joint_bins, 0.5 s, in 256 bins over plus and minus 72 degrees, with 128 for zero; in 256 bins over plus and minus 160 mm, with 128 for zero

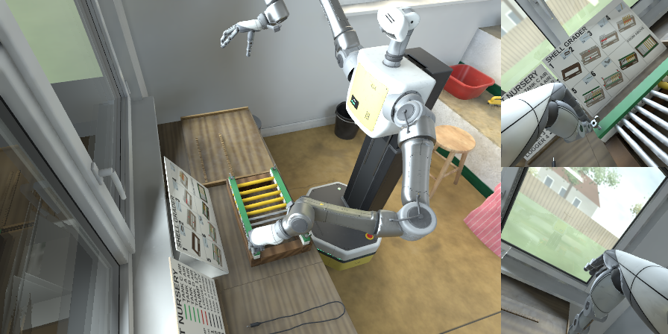R joints -12 128 29 112 -102 43 -115, 589 -353 493, 43 0 -90, 89 -15 43, 104, tips 9 -10 133, 25 112 135, 7 113 135, -11 113 131. L joints 37 64 -41 97 51 -48 31, 723 408 132, 11 -2 -99, -98 18 -12, 0, tips 18 -44 133, 18 -56 135, 7 -48 68, -11 -47 60. Torso joints 731. Base. Camera 894 896 1101, -20 -66 -73, -96 28 0

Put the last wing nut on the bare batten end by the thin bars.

128 128 128 128 128 128 128 255 128 128 128 128 128 128 128 128 128 128 128 128 126 127 128 128 125 130 129 0 128 128 128 128 128 128 128 128 128 128 128 128 128 128 128 128
